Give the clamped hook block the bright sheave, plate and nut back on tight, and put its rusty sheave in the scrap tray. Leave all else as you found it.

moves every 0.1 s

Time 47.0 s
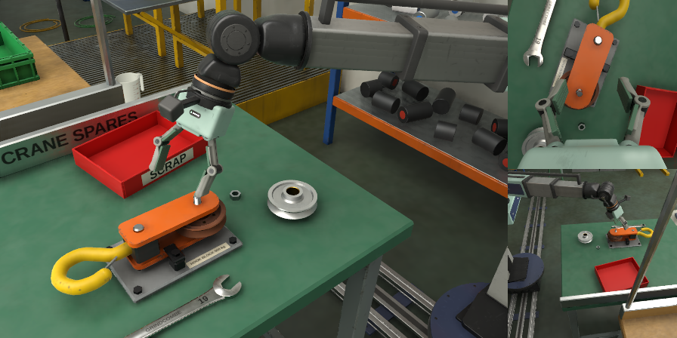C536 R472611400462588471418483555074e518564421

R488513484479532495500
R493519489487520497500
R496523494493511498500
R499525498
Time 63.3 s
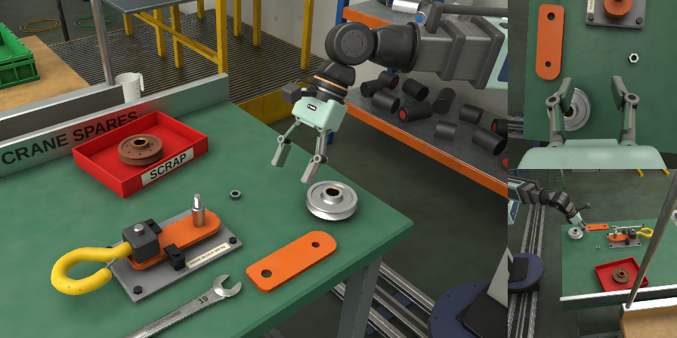C536 R519622423462585463430500571056e566575445

R512502499501489499500
R517503499501484499500
R518503499501482499500
R519503499500480499500
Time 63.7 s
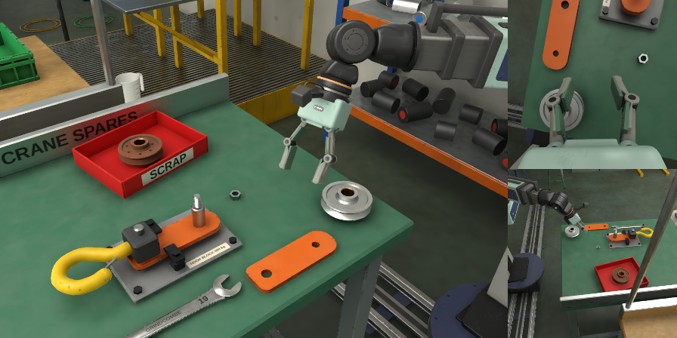C536 R523622423468586460421500562056e566575447

R519503499500480499500
R519504499500480500500
R519504499499481500500
R518504499499482500500
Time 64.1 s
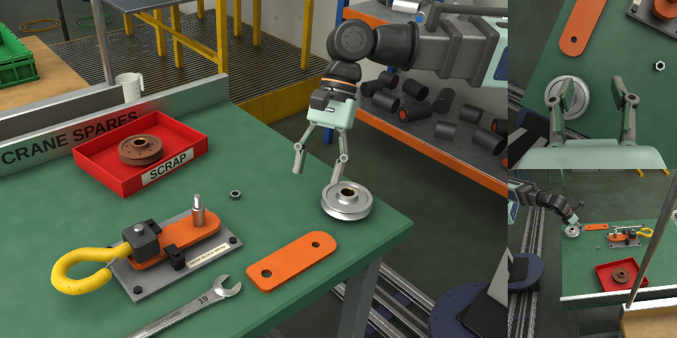C536 R531624423480586453408500539056e567576450

R516503499498483500500
R511502499
R506501499499494500500
R502500500
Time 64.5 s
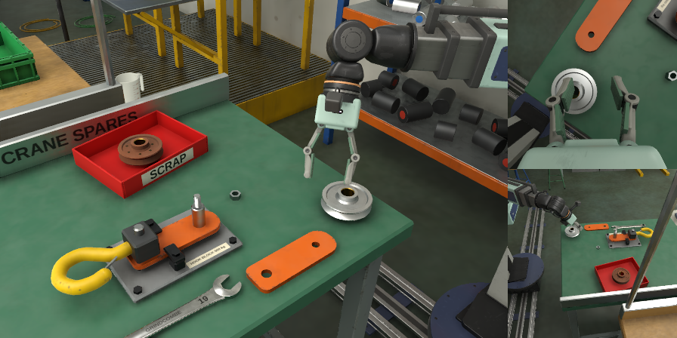C536 R535625423487585449403500525056e567577451

hold
hold
hold
R505501500501494500500
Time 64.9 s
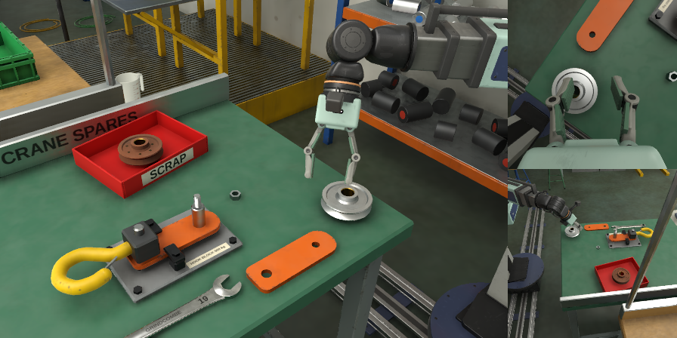C536 R535625423487585449403500524056e567577451

R511501500501488500500
R516502499501483500500
R518502499500481500500
R518504499500480500500
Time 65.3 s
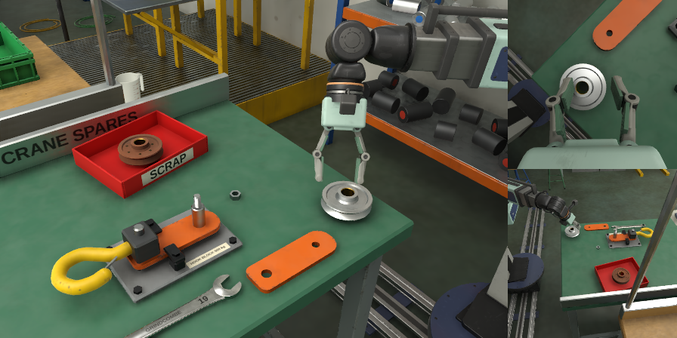C536 R540625422497585448400500505056e567578452

R517506500499481500500
R513510500499486500500
R508513500500491500500
R504515500
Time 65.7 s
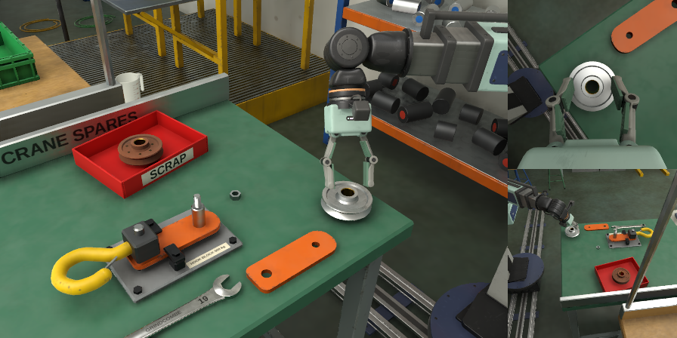C536 R544629422505585448401500490056e566580452

R501515500
R500511500
hold
hold
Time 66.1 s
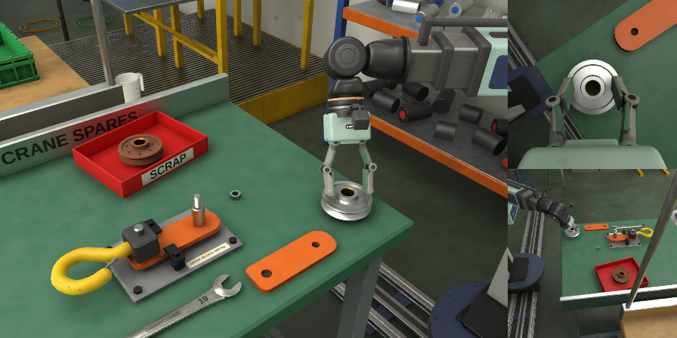C536 R544632422506585448401500489056e566583452

R500500500500500500460
R500500500500500500460
R500500500500500500460
R500500500500500500460
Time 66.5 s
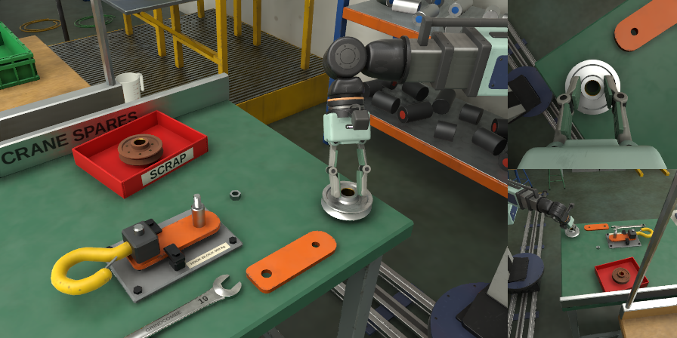C536 R544632422506585448401500489034e566583452

R500500500500500500490
R500500500500500500490
R500500500500500500490
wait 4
R500492500
R500484500
R499470499
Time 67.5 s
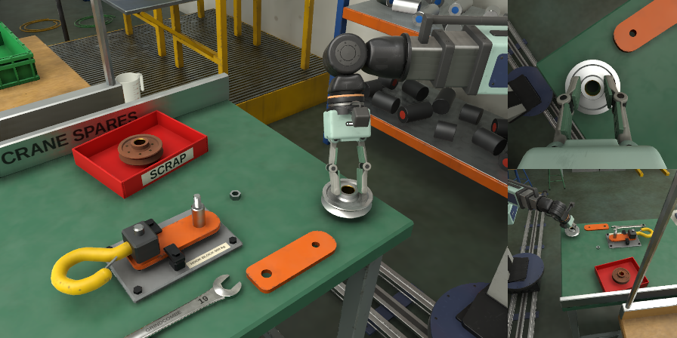C536 R544629422506585448401500489034e566582452

R496459499500502500500
R489448498501505500500
R480444495501509499500
R468448492502514499500
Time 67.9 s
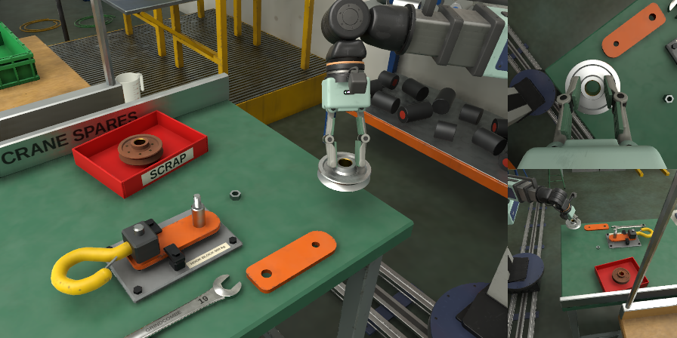C536 R540613421503586449400501496034e564569450

R458456488503519499500
R448468485503523500500
R443478484503526500500
R439487483502527501500
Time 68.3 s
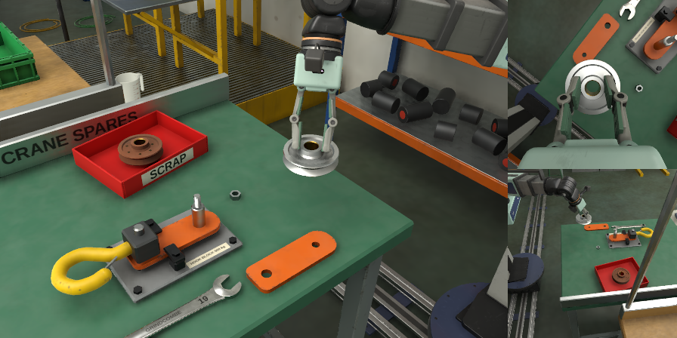C536 R523603416490588454403501522034e554558445

R438493483502528501500
R438496482500529501500
R437498483499529502500
R437498483498529503500
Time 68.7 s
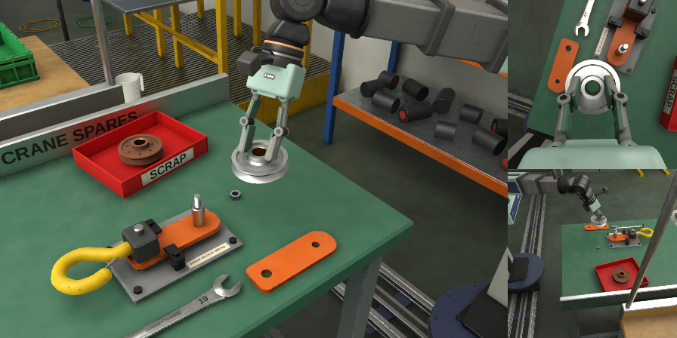C536 R501602410475588460415500553034e542557436

R438498483497528503500
R443501484497526503500
R450505486496523503500
R465511491497516503500
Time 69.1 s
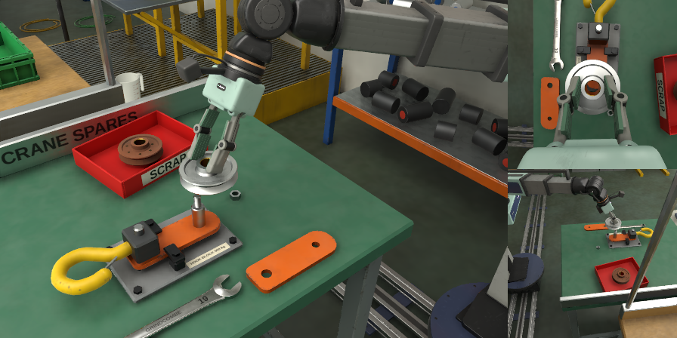C536 R482604404461586467435500576034e530558428

R480514495498510502500
R493511499
hold
hold
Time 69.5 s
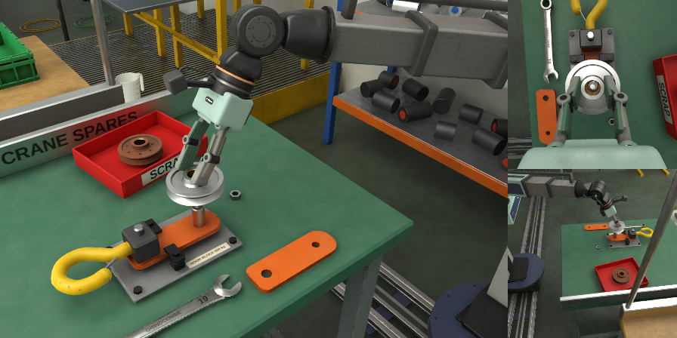C536 R479608403458585468440500580034e527562425

R501498501
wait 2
R501499500
R501501500
R501503500
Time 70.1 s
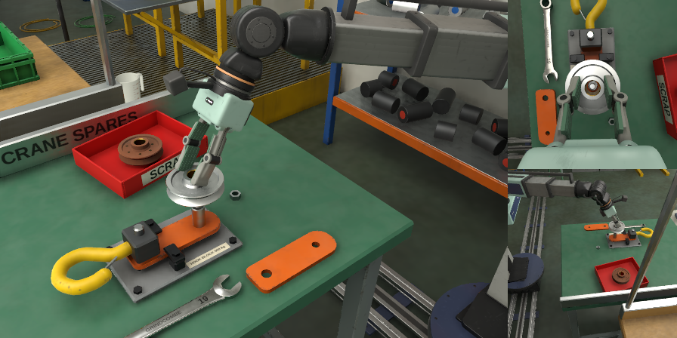C536 R479608403458585468440500580034e527563425

R501504500
R501505500
R501505500
R501505501
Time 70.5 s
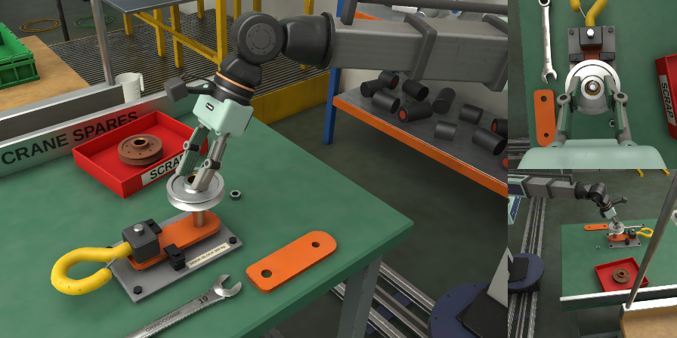C536 R479611403458585468440500580034e527565425

R501504501
R501504501
R501504500
R501505500
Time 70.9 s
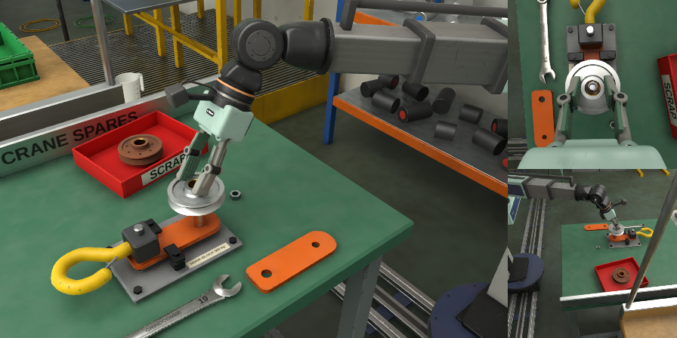C536 R479613403458585468440500580034e527567425

R501505500
R501505501
R501504501
R501504501
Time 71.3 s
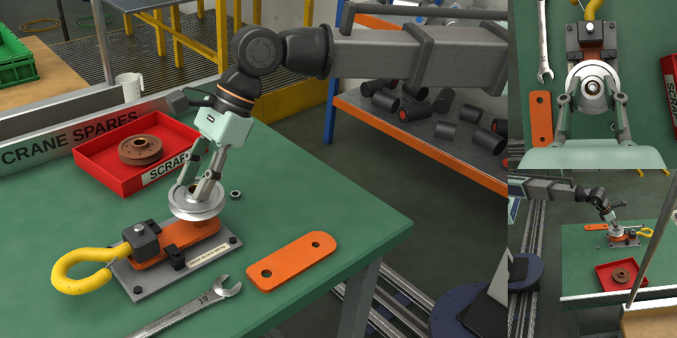C536 R479616403458585468440500580034e527569425

R501505500
R501505500
R501505500
R501504500
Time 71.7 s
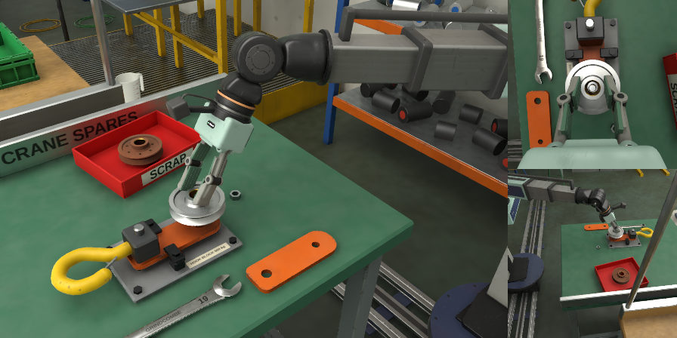C536 R479618403458585468440500580034e527571425

R501504501
R501504501
R501505501
R501505500
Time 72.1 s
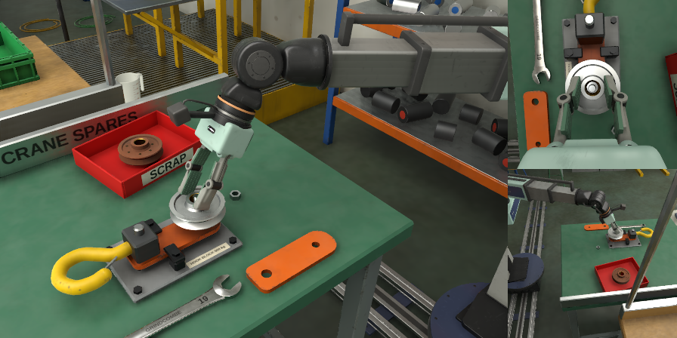C536 R479620403458585468440500580034e527573425

R501505500
R501505500
R501505500
R501504501
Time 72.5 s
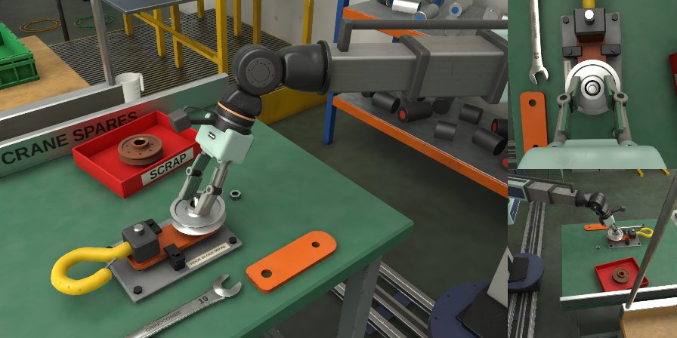C536 R479623403458585468440500580034e527576425

R501504501
R501503501
hold
hold
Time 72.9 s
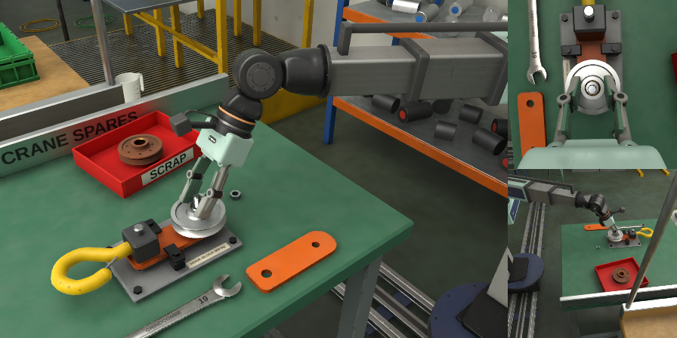C536 R479625403458585468440500580034e527577425

R500498500
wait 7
R501498500500500500519
R501500500
hold
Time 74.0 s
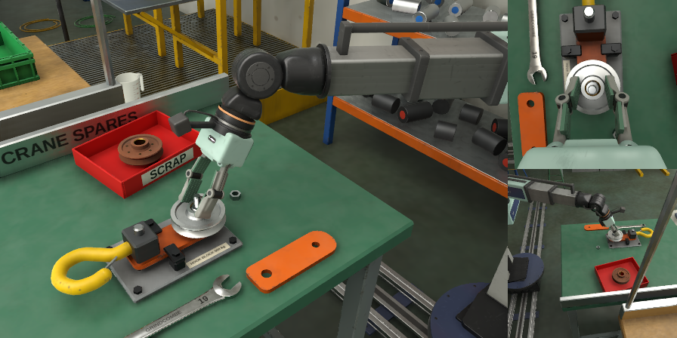C536 R479624403458585468440500580046e527577425

hold
hold
R500496500
R500488500
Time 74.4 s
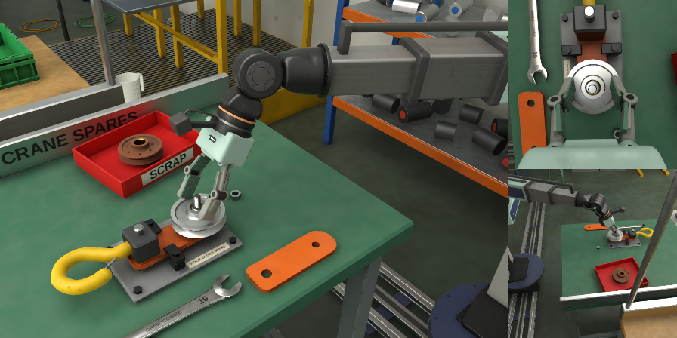C536 R479624403458585468440500580053e527577425

R500479500
R500472500500500500522
R507470498
R518470494
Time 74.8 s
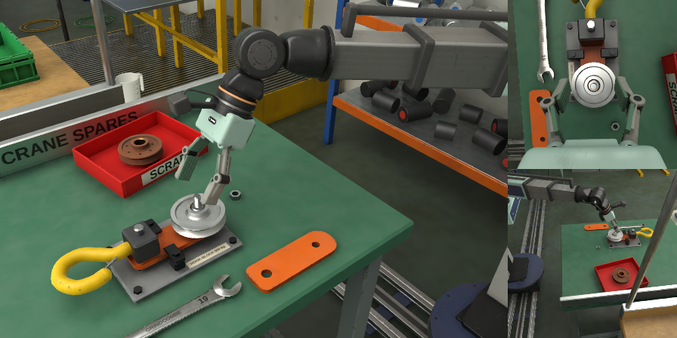C536 R480615403458585468440500580075e528570425

R534477488
R548487482499500501500
R557496479
R562501477499499501500
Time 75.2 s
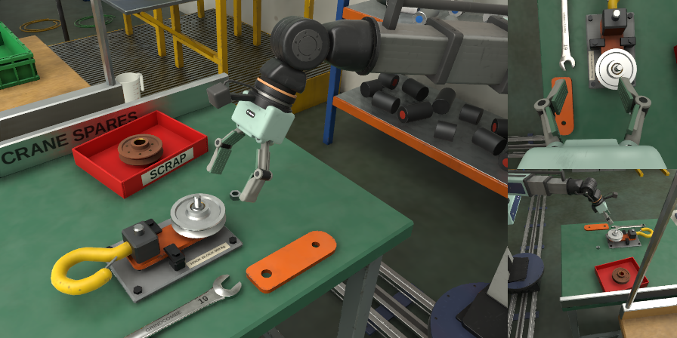C536 R496610397457585468440500580075e542565421

R561509478499499501500
R557520479499499501500
R547533483
R534542488
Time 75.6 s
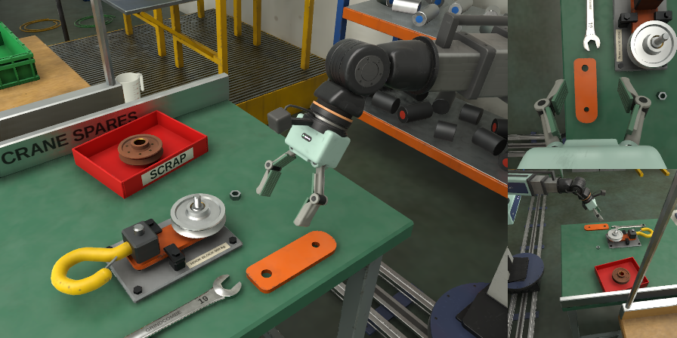C536 R514618391457584467439500579075e561571417

R521542493
R510536497
R504525499
hold
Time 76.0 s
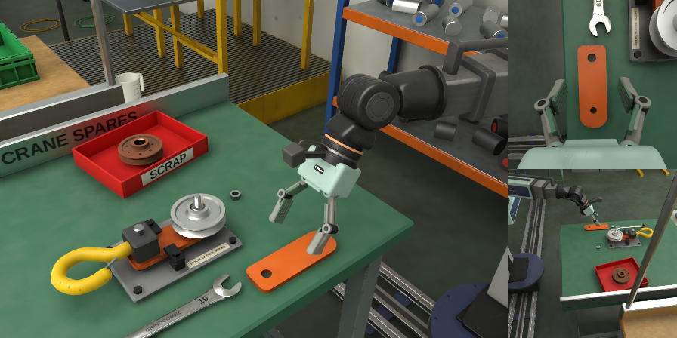C536 R518629389457584467439500579075e567581416

hold
hold
R500501500
R500507500
R500514500
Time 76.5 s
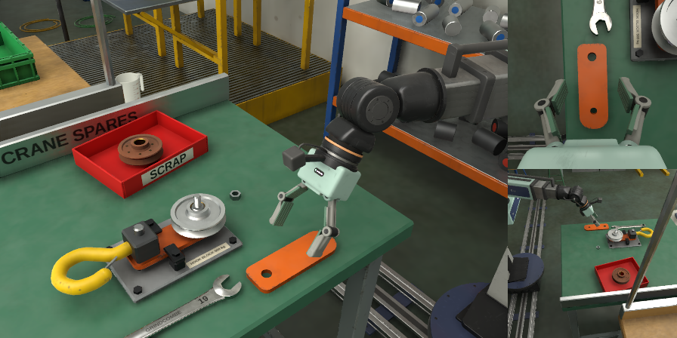C536 R518630389457584466439500579075e567583416

R500519499
R500521499
R500520500
R500517500
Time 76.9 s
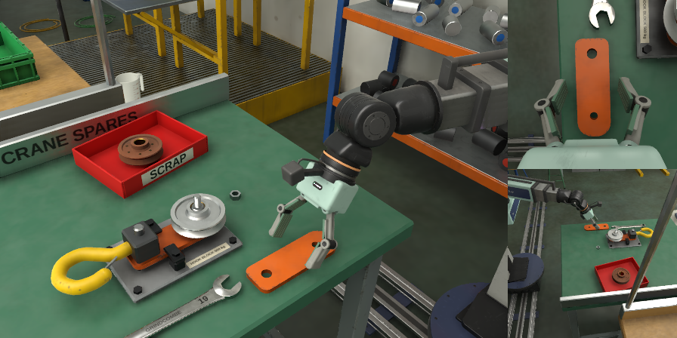C536 R518637389457584466439500579075e567588416

R500511500
hold
hold
R500500500500500500460
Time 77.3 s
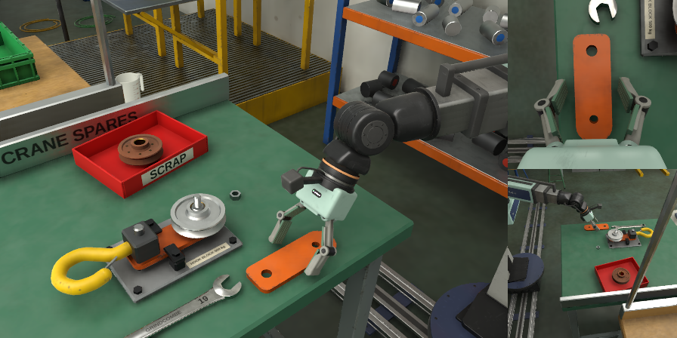C536 R518640389457584466439500579075e567590416

R500500500500500500460
R500500500500500500460
R500500500500500500460
R500500500500500500460
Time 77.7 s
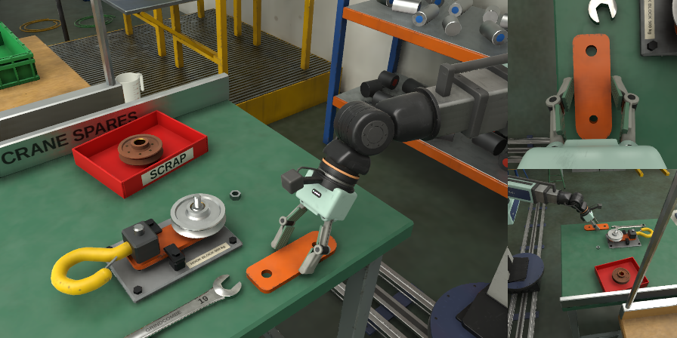C536 R518640389457584466439500579055e567590416

R500500500500500500490
R500500500500500500490
R500500500500500500490
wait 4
R500492500
R499483500
R498468500
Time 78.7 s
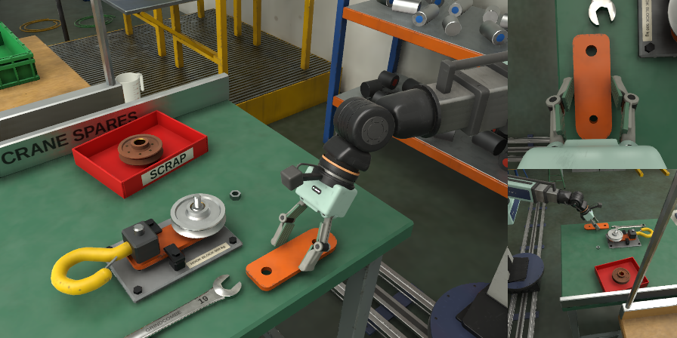C536 R518637389457584467439500579055e566589416

R495457501
R487447503
R477443504
R464448505
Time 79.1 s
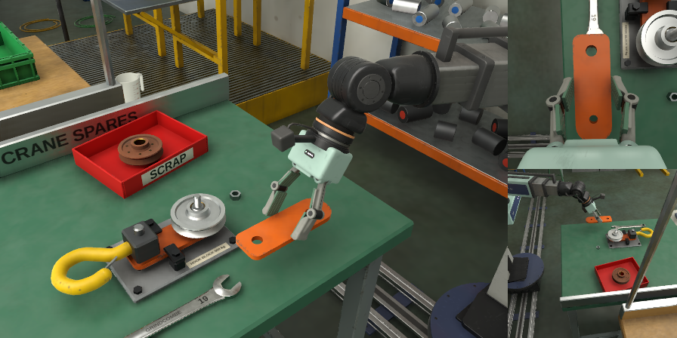C536 R514622390457584467439500579055e563576416

R453457507
R443470508
R438481509
R435490510
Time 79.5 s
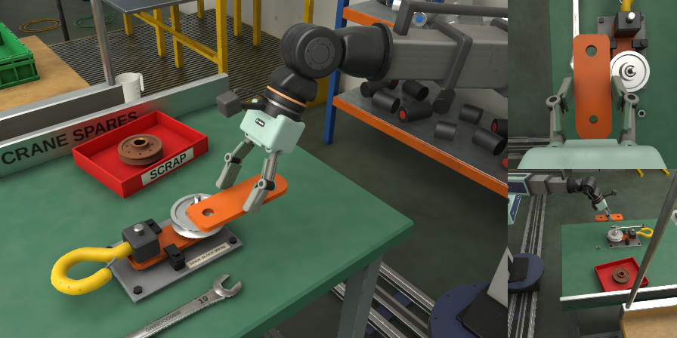C536 R494610392457584466439500579055e545566417

R435496510
R438501509
R445505508
R461511506
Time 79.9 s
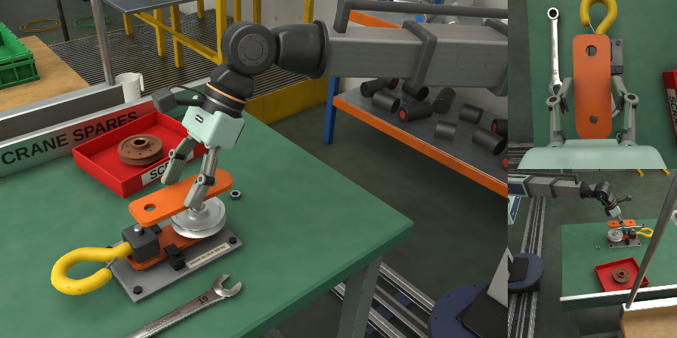C536 R473611395457584466439500579055e524566419

R478515504
R491512502
hold
hold
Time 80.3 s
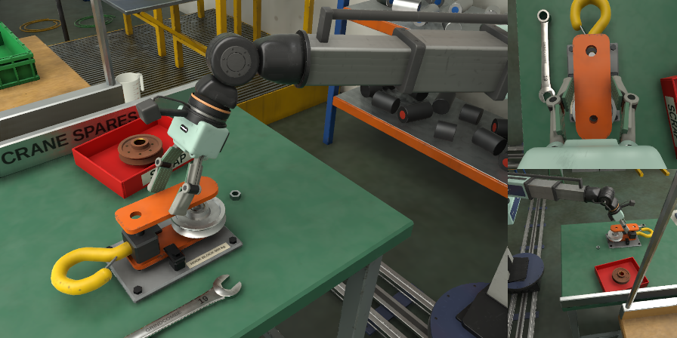C536 R469615395457584466439500579055e518569419

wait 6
R501499501
R501501501
R501503501499500501500
R501504501
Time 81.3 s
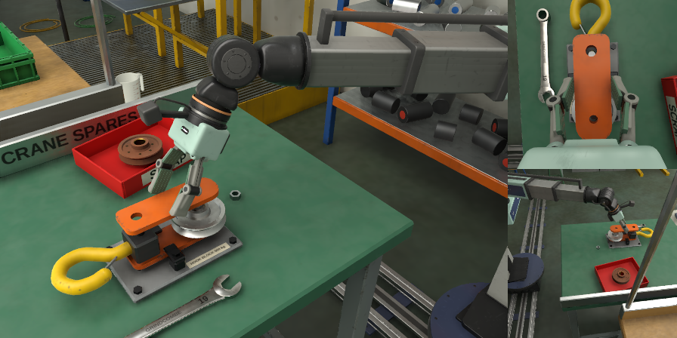C536 R469616396457583466439500579055e518570420

R501504500
R501504500
R500504500
R500505500
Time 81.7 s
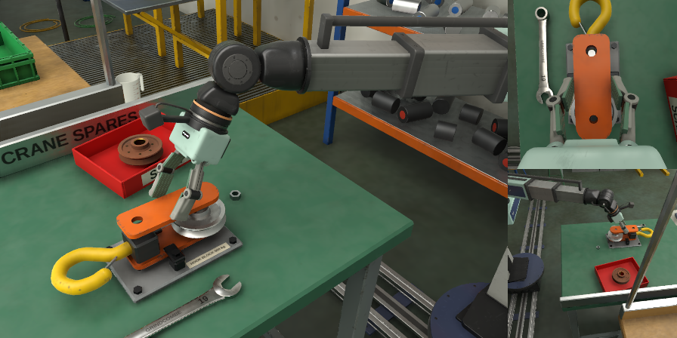C536 R469618396456583466439500579055e519572420

R501505500
R501505500
R501505500
R500505501
